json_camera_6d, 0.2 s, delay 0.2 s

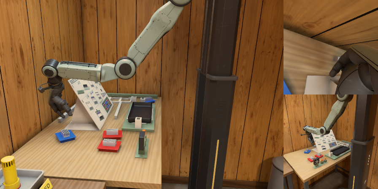R -398 104 1143, 51 82 26, -70 21 69, 38, tips 20 17 149, 20 94 150, 7 53 90, -14 48 80. Base. Camera 489, 1 -96 -27
{"arm": {"position": [-0.398, 0.104, 1.143], "rotation": [-0.507, 0.530, -0.680, -0.696, 0.213, 0.685], "gripper": 0.038, "thumb": [0.020, 0.017, 0.149], "index": [0.020, 0.094, 0.150], "middle": [0.007, 0.053, 0.090], "ring": [-0.014, 0.048, 0.080]}, "base": [0.000, 0.000, 0.000]}

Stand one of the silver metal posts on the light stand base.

{"arm": {"position": [-0.395, 0.101, 1.151], "rotation": [-0.410, 0.648, -0.642, -0.758, 0.150, 0.634], "gripper": 0.017, "thumb": [0.020, 0.032, 0.149], "index": [0.020, 0.081, 0.150], "middle": [0.007, 0.053, 0.090], "ring": [-0.013, 0.049, 0.080]}, "base": [0.000, 0.000, 0.000]}
